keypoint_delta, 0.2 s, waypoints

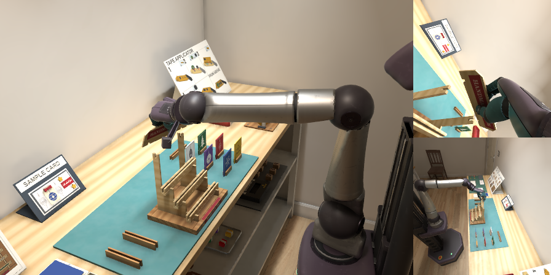R -128 524 1043, 7 78 63, -86 -27 43, 0, tips 15 39 124, 23 56 125, 7 52 125, -10 43 56, -22 42 51. Base. Camera 796, -1 47 88, 100 2 0

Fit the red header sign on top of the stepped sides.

R502509494504501499496498502t499506498i500498500m499495498r500500500l500500500 B500500500
